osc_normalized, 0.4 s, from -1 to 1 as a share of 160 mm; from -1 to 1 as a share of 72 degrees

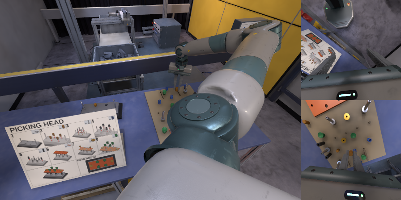R 264 -782 133, 0 0 -100, 99 17 0, 17. L 498 155 367, 0 0 -100, 0 100 0, 128. Base. Head -62 45. Camera 91 -74 718, 33 -63 -70, -89 -46 0

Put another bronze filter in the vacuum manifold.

[0.013, 0.007, 0.005, -0.001, 0.000, 0.002, 1.00, 0.001, -0.001, 0.000, 0.000, 0.000, 0.000, -1.00, 0.000, 0.000, 0.000, 0.000, 0.000]
